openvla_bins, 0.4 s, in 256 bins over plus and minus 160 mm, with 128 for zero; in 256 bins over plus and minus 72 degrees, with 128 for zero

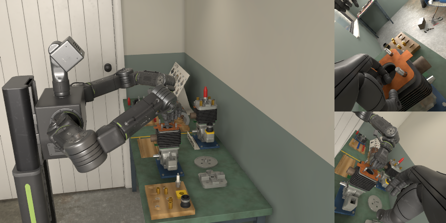R 6 37 1275, 8 79 61, 19 -61 77, 34, tips 13 16 104, 18 63 105, 4 62 105, -11 63 102, -23 64 92. L -2 60 1561, 0 95 32, -16 -32 93, 6, tips 14 -25 90, 15 -51 91, 5 -37 57, -8 -35 49, -18 -34 45. Base. Camera 776, -2 -94 -34

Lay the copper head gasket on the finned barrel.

128 128 128 128 128 128 108 128 128 128 128 128 128 128 128 128 128 128 128 128 128 128 128 129 128 128 128 128 48 127 133 128 127 123 128 128 128 128 128 128 129 128 128 128 128 128 128
